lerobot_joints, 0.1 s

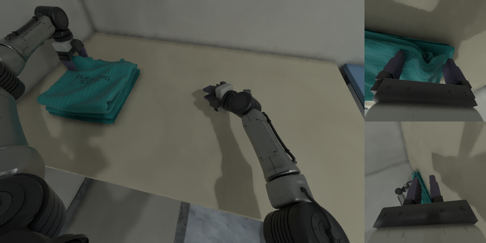R joints 75 -18 -80 41 113 -33 -139, 589 333 65, 12 91 -41, -5 -40 -91, 21. L joints 75 92 -73 51 89 -92 -91, 284 846 78, 0 0 -100, 76 65 0, 88. Torso joints 179. Base. Head 49 54. Camera 208 55 518, 38 44 -81, 75 -66 0
{"right_j1.pos": 74.9, "right_j2.pos": -18.5, "right_j3.pos": -79.7, "right_j4.pos": 41.3, "right_j5.pos": 112.8, "right_j6.pos": -32.6, "right_j7.pos": -138.9, "right_grip.pos": 23, "left_j1.pos": 75.3, "left_j2.pos": 92.2, "left_j3.pos": -73.4, "left_j4.pos": 51.2, "left_j5.pos": 89.4, "left_j6.pos": -91.7, "left_j7.pos": -90.6, "left_grip.pos": 94, "t1.pos": 178.6, "forward.pos": 0.0, "left.pos": 0.0, "turn_left.pos": 0.0, "pan.pos": 48.8, "tilt.pos": 54.4}

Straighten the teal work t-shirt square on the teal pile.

{"right_j1.pos": 74.9, "right_j2.pos": -18.5, "right_j3.pos": -79.7, "right_j4.pos": 41.3, "right_j5.pos": 112.8, "right_j6.pos": -32.6, "right_j7.pos": -138.9, "right_grip.pos": 23, "left_j1.pos": 75.3, "left_j2.pos": 92.2, "left_j3.pos": -73.5, "left_j4.pos": 51.3, "left_j5.pos": 89.5, "left_j6.pos": -91.7, "left_j7.pos": -90.5, "left_grip.pos": 83, "t1.pos": 178.6, "forward.pos": 0.0, "left.pos": 0.0, "turn_left.pos": 0.0, "pan.pos": 48.8, "tilt.pos": 54.5}
